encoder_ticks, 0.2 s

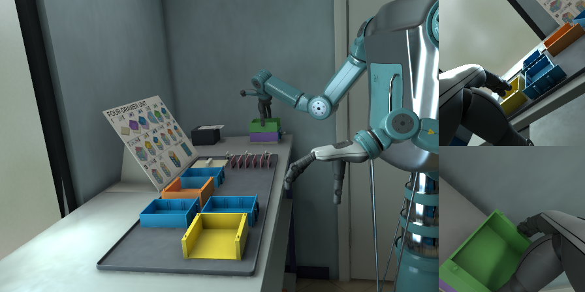R joints 33 21 30 86 -31 -103 58, 407 -609 891, 0 2 -100, -26 -97 -2, 96, tips 16 -16 121, 21 111 121, 4 110 124. L joints -22 20 -5 141 -7 -51 24, 388 243 883, 42 0 -91, -91 0 -42, 96, tips 15 12 123, 21 -106 124, 4 -106 125. Torso joints 316. Base. Camera 550 993 1184, 5 -97 -23, -100 -2 -9
2425,2284,2393,3029,1693,877,2703,96,16,-16,121,21,111,121,4,110,124,1801,2275,1992,3652,1971,1469,2322,96,15,12,123,21,-106,124,4,-106,125,316,0,0,2048

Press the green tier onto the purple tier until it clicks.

2422,2281,2395,3010,1694,896,2714,96,14,16,124,20,75,127,5,85,126,1804,2273,1989,3652,1969,1467,2321,96,15,12,123,21,-106,124,4,-106,125,316,0,0,2048
